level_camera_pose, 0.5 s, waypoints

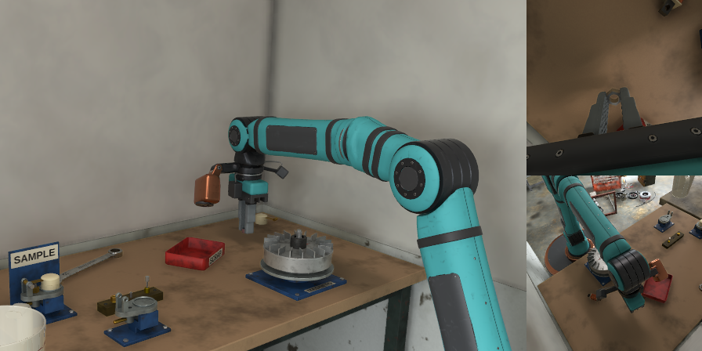R -15 506 1597, 0 100 0, 51 -1 -86, 18. Camera 559, 1 23 97, 100 -5 0
R496627649500600500551499414018

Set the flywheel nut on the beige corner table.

R496637650500600500546500411000
